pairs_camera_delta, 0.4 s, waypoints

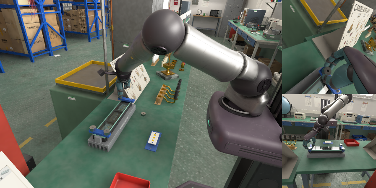R -111 5 919, -4 87 49, -14 -49 86, 18, tips 16 31 124, 24 63 125, 6 64 126, -10 43 56, -22 42 51. Base. Camera 1376, 4 -87 -49

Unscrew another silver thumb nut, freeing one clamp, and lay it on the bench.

position x=+1 y=-2 z=+0 rotation rx=-0.9 ry=+9.5 rz=+5.5 grip=+19 thumb thumb_x=-1 thumb_y=-11 thumb_z=+0 index index_x=+0 index_y=+10 index_z=+0 middle middle_x=+0 middle_y=+10 middle_z=+0 ring ring_x=+0 ring_y=-1 ring_z=+3 little little_x=+0 little_y=-2 little_z=+2 | base forward=+0 left=+0 turn_left=+0.0
